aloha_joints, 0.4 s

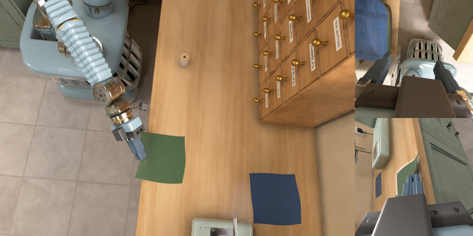R joints 97 -17 45 110 139 -8 -83, 391 -653 36, 47 -74 -48, -71 0 -70, 2. L joints -23 7 -1 79 -19 101 19, 424 202 92, 0 0 -100, 0 -100 0, 94. Torso joints 254. Camera 460 -769 870, 4 29 -96, 99 8 7
[-0.395, 0.122, -0.018, 1.372, -0.329, 1.771, 0.332, 1.00, 1.688, -0.305, 0.778, 1.913, 2.420, -0.132, -1.448, 0.02, 0.254]

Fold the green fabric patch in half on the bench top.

[-0.396, 0.122, -0.018, 1.372, -0.329, 1.771, 0.332, 1.00, 1.654, -0.191, 0.925, 1.708, 2.288, -0.584, -1.598, 0.00, 0.254]
